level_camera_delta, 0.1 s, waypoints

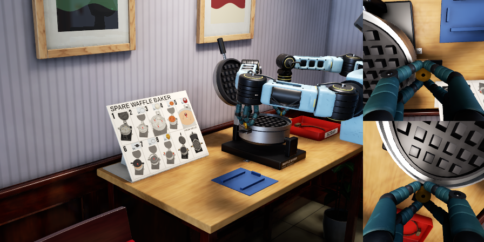R 454 489 1856, 0 100 0, -92 0 39, 3, tips 19 -12 131, 19 8 130, -19 7 132, -19 -8 131. L 271 488 1677, 0 100 0, -75 0 -67, 0, tips 19 6 131, 19 -8 131, -19 -7 131, -19 7 131. Base. Camera 664, 0 28 96, 100 -1 0

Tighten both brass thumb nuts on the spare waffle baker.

R500500499500577500498t500500500i500497500m500499499r500503500 L500500500500577500501t500488494i500519490m500518490r500482489 B500500500
